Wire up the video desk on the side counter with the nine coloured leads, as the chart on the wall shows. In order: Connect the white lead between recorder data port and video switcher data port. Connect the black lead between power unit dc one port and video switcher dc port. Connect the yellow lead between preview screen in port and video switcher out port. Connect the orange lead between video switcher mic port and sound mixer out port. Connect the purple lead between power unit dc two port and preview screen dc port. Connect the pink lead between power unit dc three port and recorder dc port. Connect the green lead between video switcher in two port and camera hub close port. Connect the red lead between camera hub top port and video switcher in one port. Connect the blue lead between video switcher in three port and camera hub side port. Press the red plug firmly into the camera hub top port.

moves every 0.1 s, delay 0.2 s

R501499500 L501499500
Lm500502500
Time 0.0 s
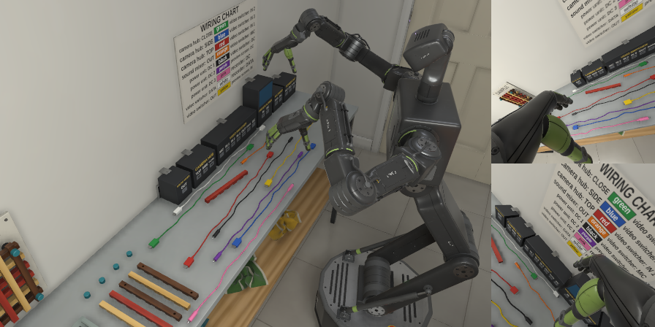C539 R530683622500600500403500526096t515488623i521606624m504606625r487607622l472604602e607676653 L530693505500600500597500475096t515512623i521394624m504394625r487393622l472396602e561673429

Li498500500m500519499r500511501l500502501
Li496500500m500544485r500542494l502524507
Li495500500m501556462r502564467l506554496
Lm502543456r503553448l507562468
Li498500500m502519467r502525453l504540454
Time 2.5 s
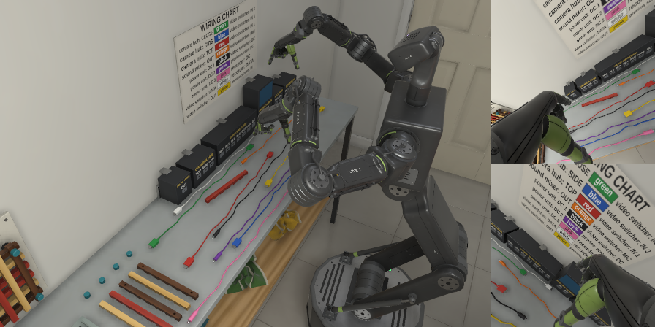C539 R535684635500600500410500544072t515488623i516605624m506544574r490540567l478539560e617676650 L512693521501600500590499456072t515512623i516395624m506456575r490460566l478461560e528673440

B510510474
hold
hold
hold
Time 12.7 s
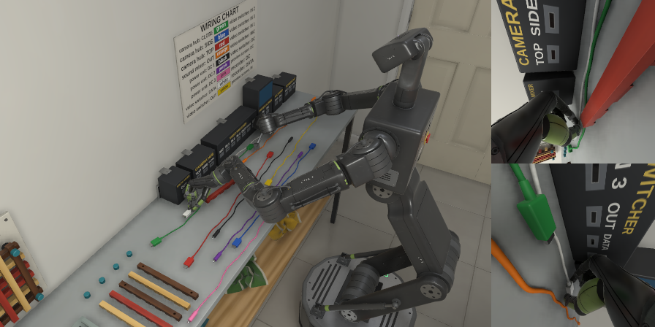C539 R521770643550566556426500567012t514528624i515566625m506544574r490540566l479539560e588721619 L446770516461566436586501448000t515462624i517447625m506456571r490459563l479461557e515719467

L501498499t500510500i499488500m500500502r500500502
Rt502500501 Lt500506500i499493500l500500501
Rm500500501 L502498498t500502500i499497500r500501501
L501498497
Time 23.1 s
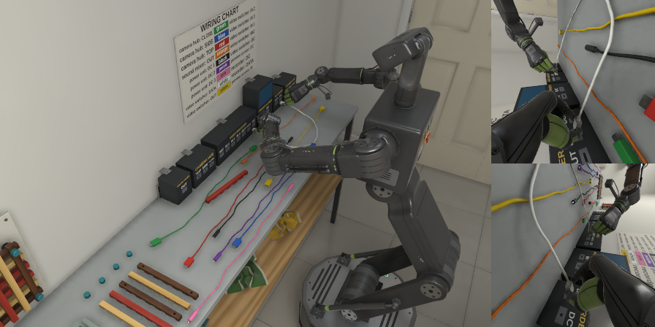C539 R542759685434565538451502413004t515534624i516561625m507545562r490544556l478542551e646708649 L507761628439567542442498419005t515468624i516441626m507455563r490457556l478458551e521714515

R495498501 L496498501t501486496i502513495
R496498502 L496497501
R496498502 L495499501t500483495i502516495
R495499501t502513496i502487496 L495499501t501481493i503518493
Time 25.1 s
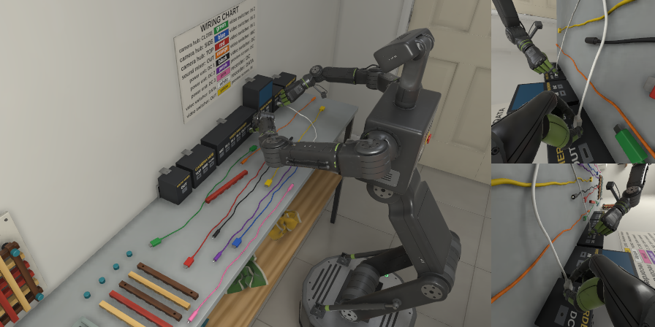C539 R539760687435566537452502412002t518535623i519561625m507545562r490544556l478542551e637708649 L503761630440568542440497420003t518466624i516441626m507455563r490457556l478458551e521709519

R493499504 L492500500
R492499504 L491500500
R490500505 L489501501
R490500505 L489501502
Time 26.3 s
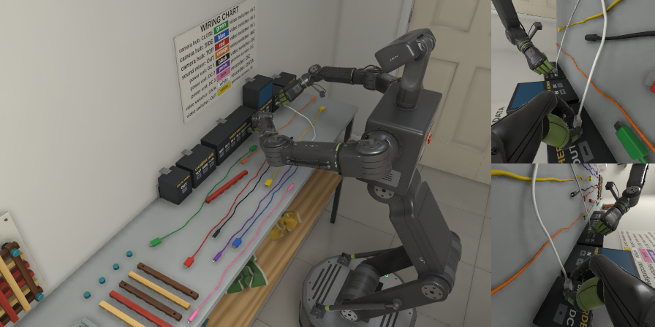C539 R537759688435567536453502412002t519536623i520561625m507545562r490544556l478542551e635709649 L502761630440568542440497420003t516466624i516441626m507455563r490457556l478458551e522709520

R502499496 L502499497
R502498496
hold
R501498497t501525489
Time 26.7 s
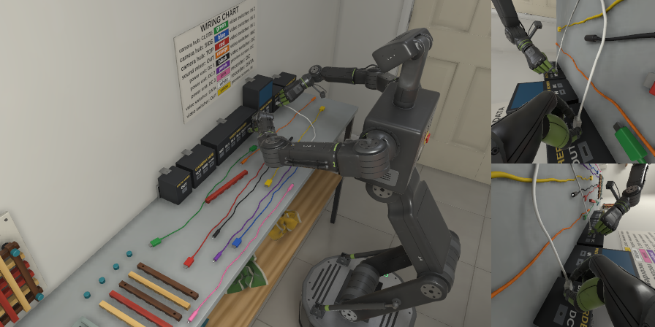C539 R538760687435566537452502412003t518535623i519561625m507545562r490544556l478542551e638708649 L502761630440568542441497420003t515466624i516441626m507455563r490457556l478458551e521709518

hold
Rt501519493i500479492 Lt499480493i504523491
Rt500507498i499493498 Lt499493498i501508498
R501498498t500499500i501501500 Lt500501500i499499500
Rt500497500i502503500 Lt500503500i498497500
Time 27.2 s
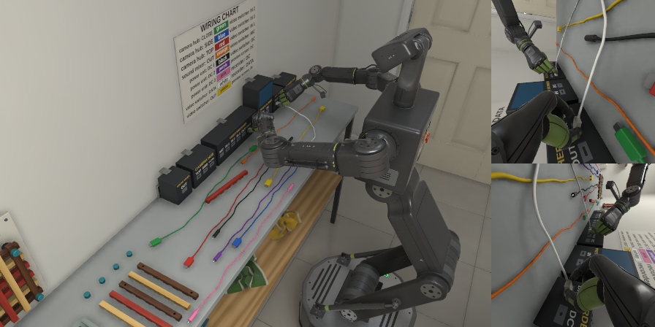C539 R538760687435566537452502412003t517535623i517561625m507545562r490544556l478542551e638708649 L502761630440568542441497420004t515466624i518440626m507455563r490457556l478458551e521709518

R500497499t501497500i502503500 Lt500505500i499496499
R501495498 L501496498t500506500i499494499m500502503r500502504l500501501
R504491497t500497500m500500501 L504491497t500504500m500501504r500501504l501502505
R510484493t499497500i498501500m500499505r500500503l500499501 L511484493t500501500i500498500m500501508r500502507l500501504
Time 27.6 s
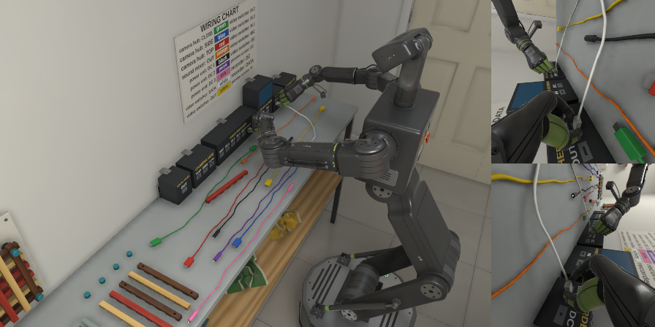C539 R538759687435566537452502412007t517532624i519564625m507545562r490544556l478542551e638708649 L502761630440568542441497420008t515469624i516437626m507455563r490457556l478458551e521709518

R517478488500500501500t498497501i497501500m500498507r500498506l501498505 L518477488m500500505l500501503
R525476484i497501500m500498508r500497507l500498504 L525473483r500500504l500500502
R529476482i498501500m500500506r500498504e535483501 L529473481m500500502r500500502
R524481484i498501500m500501505r500500502l501498503e527483500 L524479485r500500502l500500502
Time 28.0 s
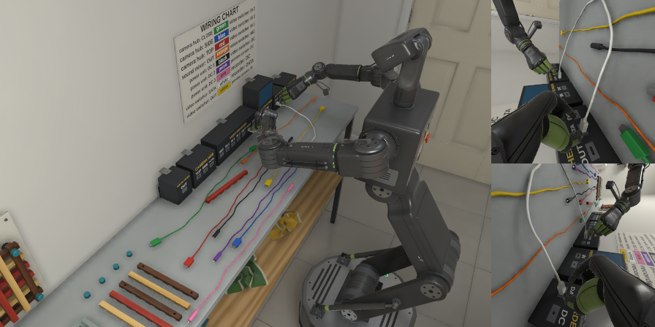C539 R543752684434566537452502412011t516528624i517565625m507543568r490542560l479540554e650703650 L508753626440568542441497420013t515473624i515433625m507457570r490459563l478460555e517707512

R515488489m500500502r500500502l501499503e516491499 L516487490m499500502
R506495495m500500502 L507494495m499500502r500500502l500500502
R501498498r500500502 Lm500500502r500501501
Rr500500502l500500501 Lm500500502l501500501
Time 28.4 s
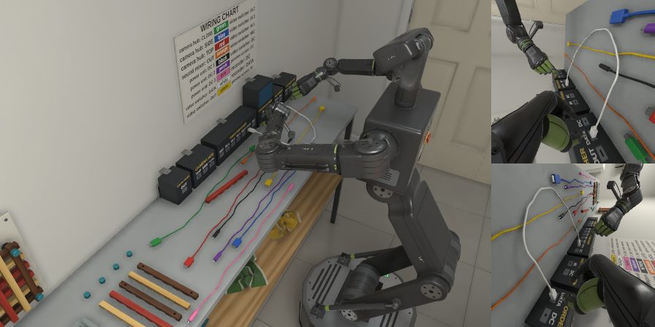C539 R552746678434566537452502412012t516528625i515566625m507543573r490541564l479538557e659698650 L517746621440568542441497420012t515473624i515434625m506457572r490459565l478460558e516706509

Rr500499501 L501498498
Rr500499501l500500501 Ll501501501
Rl500501501
hold
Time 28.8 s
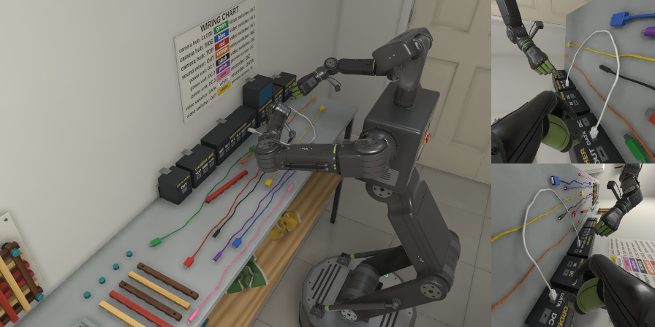C539 R552746678434566537452502412012t516528625i515566625m507543574r490540566l479538559e659698650 L517746621440568542441497420012t515473624i515434625m506457574r490460566l479460559e516706509

R500499498500501500500t499504499i500497499 L499499496500498500500t500498500i500503499
R500499495499503500500t500509498i501492498m500500498r500500498l500500499 L497500490500496499500t501491498i501510497m500500498r500499498l500499498
R500500490499507499500t500504499i501497499m500501500r500500499l501500500 L494500479501492499500t500497499i500504499m500499500r500499500l500499500
R499500484499511499500t501506499i501494499m500500498r500500498l500500499 L490500467501488499500t501490497i501510497m500500498r500499498l500500498
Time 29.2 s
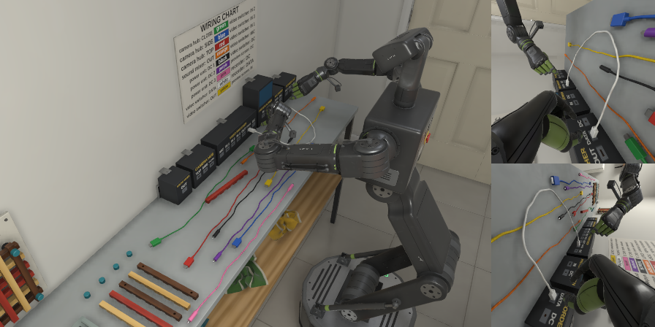C539 R552746678434566537452502412011t515528625i515566625m507543574r490540566l479539559e659698650 L517746620439568541441497419012t515472624i515434625m506457574r490460566l479461560e516706509

R498499481498513500500t501509497i501491497m500500497r500500497l501500497 L487500460501484498500t499505502i499494502m500500502r500500501l500501501
R498500480498514500500 L486501457501482498500t500496500i500503500m500500499r500500499l500501500
R497500480498514500500t499493502i499506502m499500502r500500502l500500502 L487501459501483499500t499506502i499493502m500500502r500500502l500500501
R497500482498513500500m500500502r500500502l500500502 L487501462501484499500i499497501e498505477
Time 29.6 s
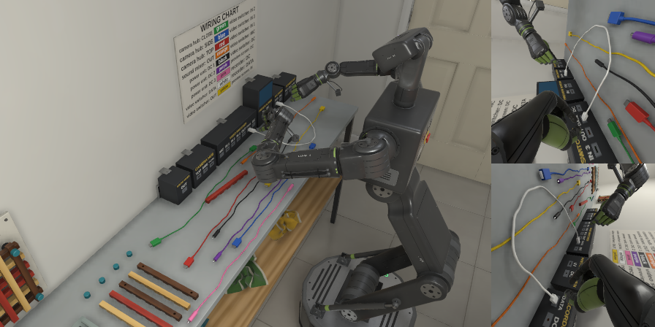C539 R552746672443568546437500422000t516539622i517556623m507543571r490540563l479539557e663695649 L512746605434569529459499409003t515467623i516440624m506457573r490459565l479461559e513712495

R498500482498511500500t499490503m500500502l500500503 L488501465500485498500
R498500482498511499500m500500502r500500501 L488501465500486498500
R497501482497512499500 L488501463500485499500
R497501481498513499500 L487500461501484499500
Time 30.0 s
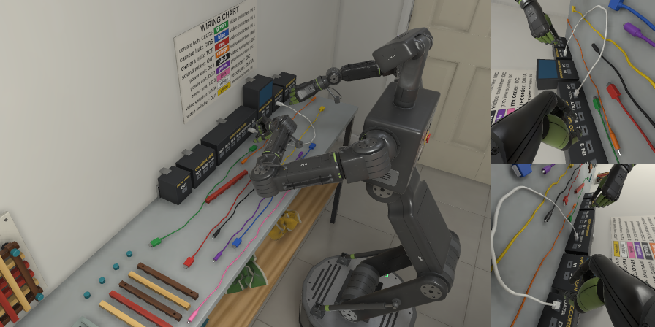C539 R551747665453569555424499435008t515530625i515563625m507543573r490540565l479539559e663694649 L506747588431571514482501402009t515470624i515436625m506457574r490459566l479461559e513714485

R497501481498514499500 L486501459501483498500
R497500481498515500500 L485501457500482498500
R497500481498516500500e485509502 L485501456500482499500
R496500481498515500500 L485501457501482499500e502498476
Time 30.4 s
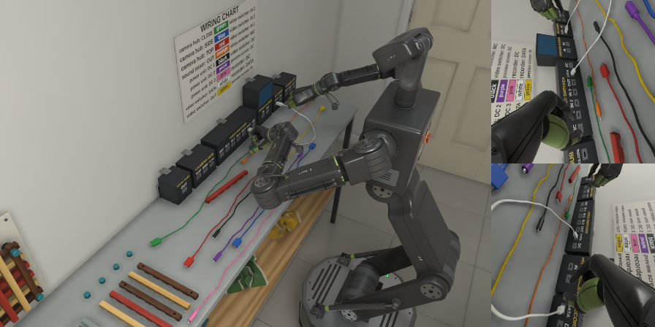C539 R550748658466572561412498452009t515530625i515564625m506543574r490540566l479539560e660698650 L500748570431573497507503400009t515470624i515436626m506457574r490459566l479461559e513717474

R496500481498515499500 L485501457501482498500
R497501480498515499500 L484501456500482498500
R497501480498515499500 L484502456500482498500
R497500481498515499500 L484501456500482498500
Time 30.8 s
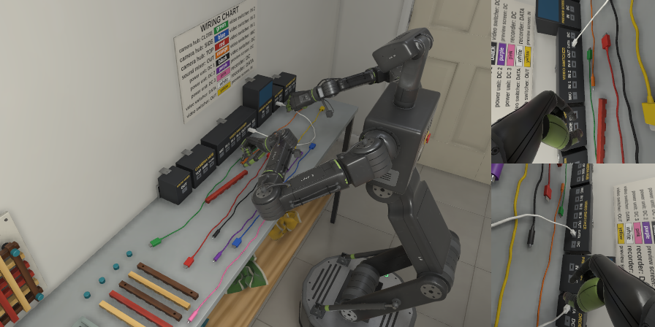C539 R549749650481574564403497475009t515530625i515564625m506543575r490540566l479539560e651703650 L493749551436575480534504406009t515470624i515436626m506457574r490459566l479461559e515716462

R497500481499515499500 L485501457501482498500
R497501482499515499500 L485501457501482498500e505492477
R497501482498515499500 L484501456500482498500
R497500482498515499500 L484500456500482499500
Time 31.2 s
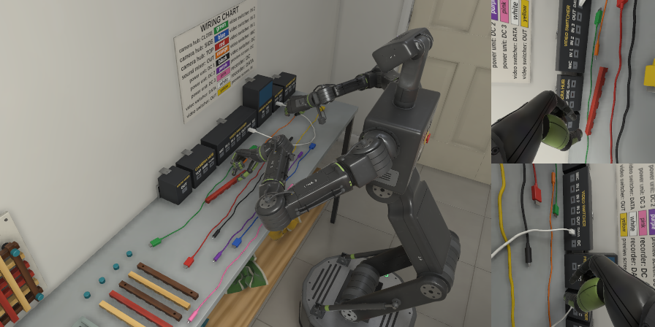C539 R548749642496576565400497497009t515530625i515564625m506543575r490540566l479539560e639709649 L486750531447577465558503419009t515470624i515436626m506457574r490459566l479461559e517714451

R497501481499515499500 L484501456501482499500
R497503483499514499500 L485503458501484498500
R498505484499512500500 L486505460500485498500
R498509485499510500500 L487509464500487499500
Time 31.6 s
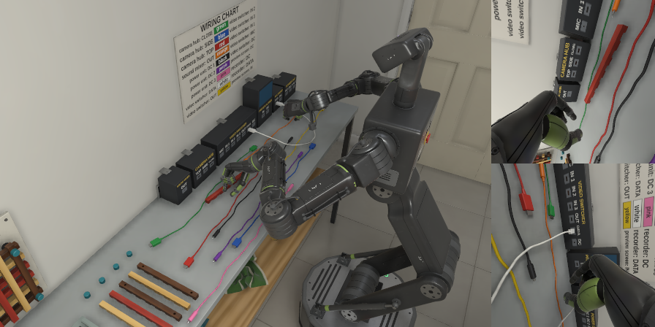C539 R547750635510578562402498518009t515530625i515564625m506543575r490540566l479539560e628713646 L480750514458578454576502435009t515470624i515436626m506457574r490459566l479461559e520711444

R499515487499509499500 L489514468500490499500
R499518489499507499500 L490517471500492499500
R500518490499506500500 L491518473500493500500e506495489
R500515492500504500500 L493514479500494500500
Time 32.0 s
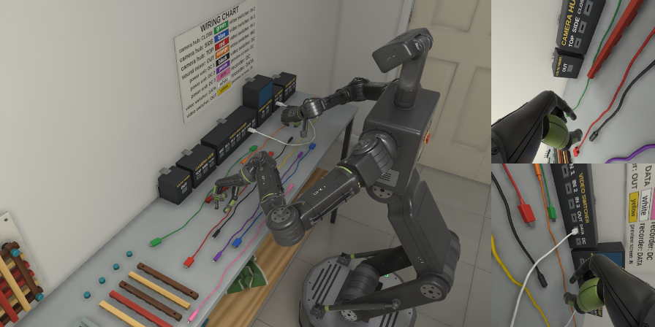C539 R546756628521579557406500535009t515530625i515564625m506543575r490540566l479539560e617721640 L474756496471580447588500452009t515470624i515436626m506457574r490459566l479461559e525709435

R500510494500503500500 L496509486500496500500
R501505497 L499504493
L501501497
hold
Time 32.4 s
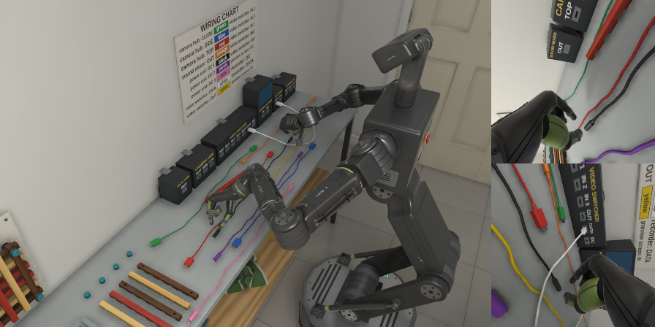C539 R546762624525580555409500541009t515530625i515564625m506543575r490540566l479539560e615724637 L471762487475580445591500459009t515470624i515436626m506457574r490459566l479461559e526708432

hold
hold
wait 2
R501499501 L501499502
R502500502 L502499502
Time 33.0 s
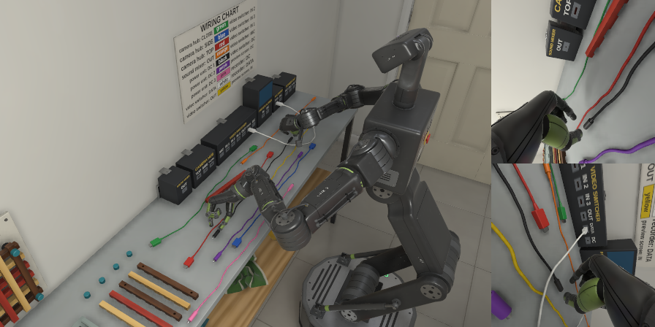C539 R546762624525580555409500541009t515530625i515564625m506543575r490540566l479539560e615724637 L471762487475580445591500459009t515470624i515436626m506457574r490459566l479461559e527708432

hold
L502498501
R501499500
hold
R500500500502501499500 L501500500499500501500
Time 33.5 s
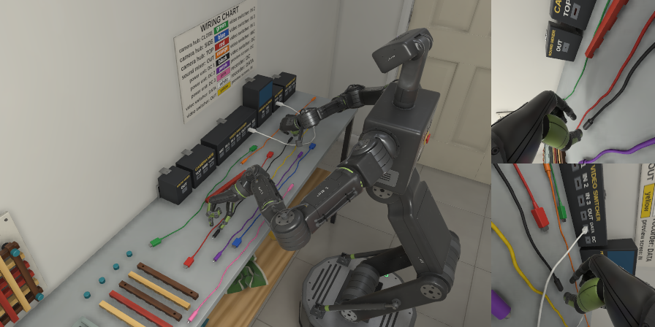C539 R546762625525580555409500541009t515530625i515564625m506543575r490540566l479539560e616724637 L471762487475580445591500459009t515470624i515436626m506457574r490459566l479461559e526708432

R500501500504502498500 L501502500496501502500
R499504499508502496500e485500493 L502505499491502504500
R498506498512503494500e479501489 L503507499488503506500
R498507498513504494500e478503485 L503508499487504507500
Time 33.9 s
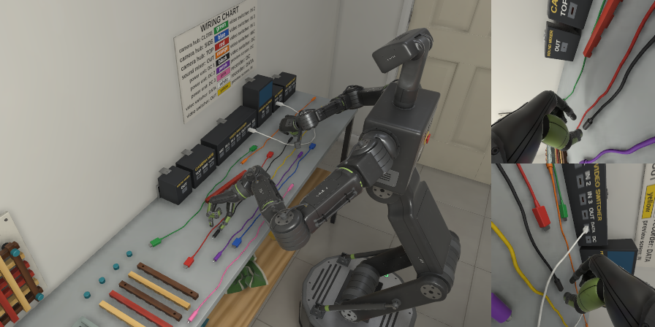C539 R545763625529575560410500543009t515530625i515564625m506543575r490540566l479539560e612724636 L471764487472575440591500458009t515470624i515436626m506457574r490459566l479461559e526710434

R498509498513504494500e476498486 L503510499487504507500
R499511498511503495500e477491490 L503512500489503506500
R500512500508502496500e482491493 L502512501492502504500
R501509501504501498500e490495496 L501509501496502502500
